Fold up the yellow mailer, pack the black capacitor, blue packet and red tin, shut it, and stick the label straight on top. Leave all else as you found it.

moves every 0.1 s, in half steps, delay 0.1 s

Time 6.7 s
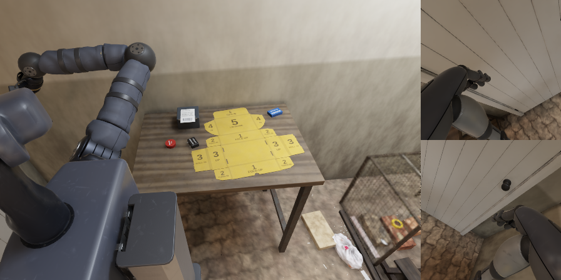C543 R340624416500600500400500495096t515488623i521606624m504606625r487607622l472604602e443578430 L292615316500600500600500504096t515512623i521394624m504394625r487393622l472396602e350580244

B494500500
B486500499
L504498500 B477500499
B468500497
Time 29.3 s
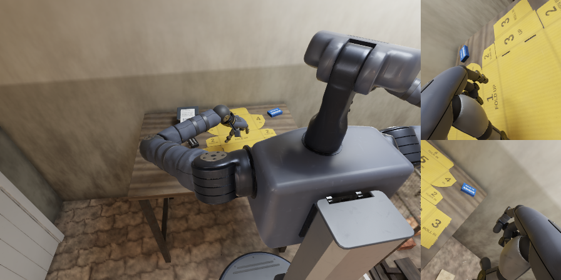C543 R622653455499600502478498597025t516518612i517572606m506544573r490540565l479539559e687623379 L526697464490598518412500453072t515512623i515395624m506456574r490460566l478461560e447643396

R408566507503494499500t500498495i499505501m500500501r500500501l500500501 L498534499
R409566501502494501500 L499534497
R412568493502494501500 L501532498
R414568488502494501500 L501532498
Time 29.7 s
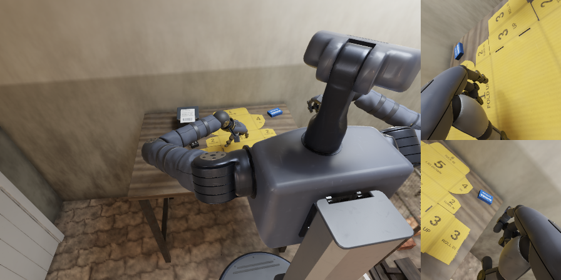C543 R605666456499600503474497597028t516517607i516577607m506543574r490540566l478539559e679639389 L526703464490598518412500453072t515512623i515395624m506456574r490460566l478461560e448646396

R415568479502494501500 L500532500
R414568472502494501500 L498528499
R417568465502494501500 L498524499
R419566460502494501500 L500520500
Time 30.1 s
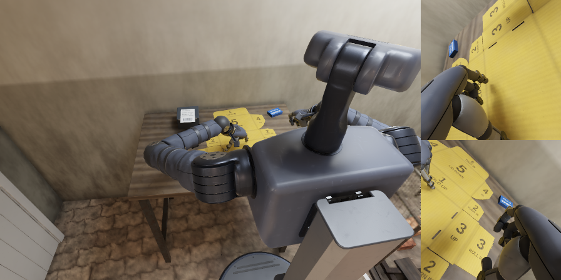C543 R585682450498600504470496595029t516517607i516577607m506544574r490540566l478539560e665657395 L526710464490598518412500453072t515512623i515395624m506456574r490460566l478461560e449649395

R421564456503496499500 L500514500
R423564452502496501500 L500512500
R424564448502494501500e449550487 L500510500
R426564445502494501500e448546485 L501510498
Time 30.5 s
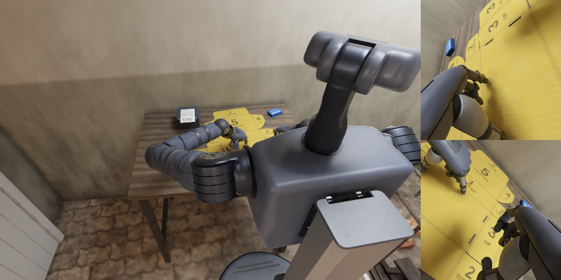C543 R568696440498600505466494594029t516517607i516577607m506544574r490540566l478539560e653669393 L526713464490598518412500453072t515513623i515395624m506456574r490460566l478461560e450650394

R426562443502494501500 L501512498
R431560443502496501500 L500514500
R439554450502496501500 L498518499
R455540463 L498520499t501498501i501499500
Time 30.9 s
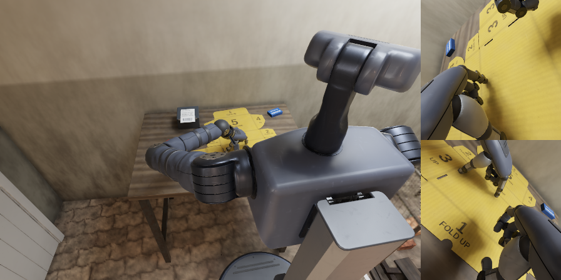C543 R555707430497600507463493593029t516517607i516577607m506544574r490540566l478539560e645677390 L526713464491598519412501453073t514514622i514395624m506456574r490460566l478461560e450650394

R478520484500498500500 Li502499500
Lt502497501
Lt503497501i503499500
hold
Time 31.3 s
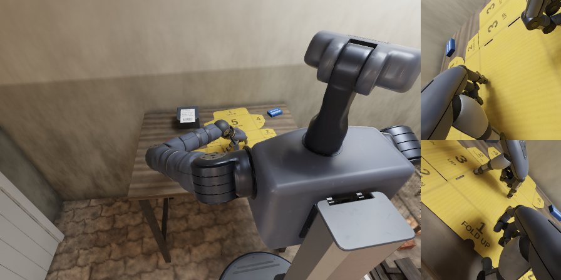C543 R551711426498600507462493592029t516517607i516577607m506544574r490540566l478539560e640681387 L526713464490598519412501453074t514514622i514395624m506456574r490460566l478461560e450651394

Lt503496502
Lt503495502
R500502506 L498520499t504495502i503499500
hold
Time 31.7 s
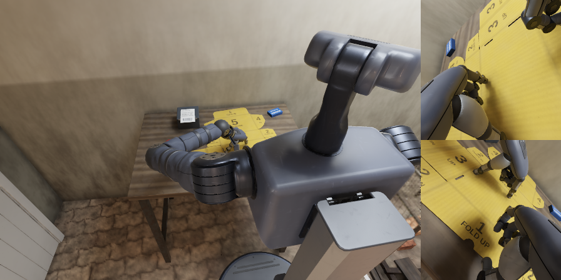C543 R551710426497600507462493592029t516517607i516577607m506544574r490540566l478539560e640681387 L526713464491598519412501453073t514514622i514395624m506456574r490460566l478461560e450651394

R500502504 Lt504495502i503498500
Lt504494502
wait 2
R500510504 L499526497t504493502
R500518506 L499532497
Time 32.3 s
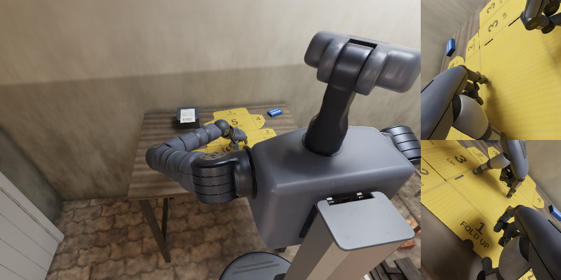C543 R551711426497600507462493592029t516517607i516577607m506544574r490540566l478539560e640681387 L526713464490598519412501453073t515514622i515395624m506456574r490460566l478461560e450651394

R499524508 L499538497t504492503
R500524511 L496544498t504491503i503497499
R499524513 L496544498
R497520516 Lt505489504i504496499
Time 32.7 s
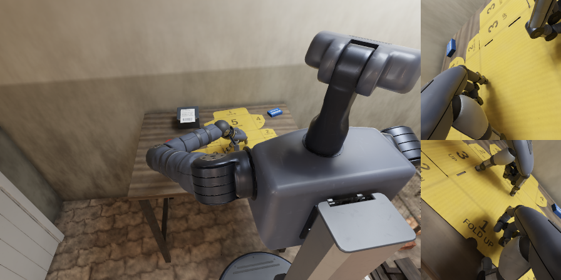C543 R551715427497600507462493592029t516517607i516577607m506544574r490540566l478539560e640681386 L527713464491598520412501453074t514515622i514396624m506456574r490460566l478461560e451651394

R497512518 Lt506489504i504495499
R498508521e499496513 Lt507488504i505495499
R499508523 Lt507488504
R499508523
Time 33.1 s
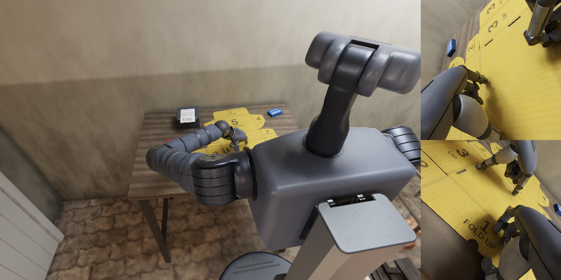C543 R550716429497600507462493592030t516515607i516577607m506544574r490540566l478539560e640680388 L526713464490597520412501453074t513514622i514394623m506456574r490460566l478461560e451651394

R499510523 Lt508487504
Rt499503499
R500506520 Lt509487504i506498500
R500502520t499505498 Lt509486504
